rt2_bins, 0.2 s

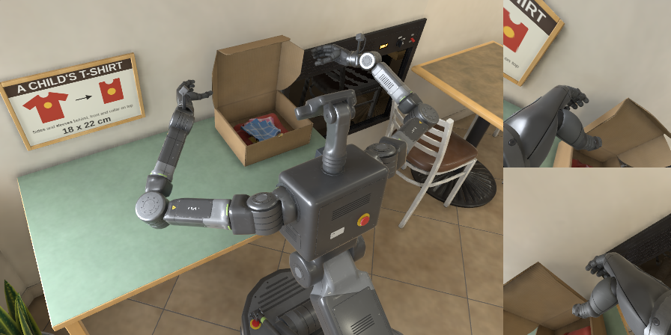R 622 -385 302, 44 84 -32, 88 -47 0, 75, tips 15 2 124, 21 91 125, 4 92 126, -13 92 121, -27 91 108. L 637 137 301, 34 -93 -14, -94 -34 0, 75, tips 15 -2 124, 21 -92 126, 4 -91 125, -13 -93 122, -27 -91 108. Base. Camera -515 648 1157, 59 -39 -71, -51 -86 4

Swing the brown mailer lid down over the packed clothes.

0 148 128 131 139 122 132 56 128 128 128 128 128 128 128 128 128 128 128 128 128 128 128 147 127 131 125 127 128 56 128 128 128 128 128 128 128 128 128 128 128 128 128 128 128 128 128 128
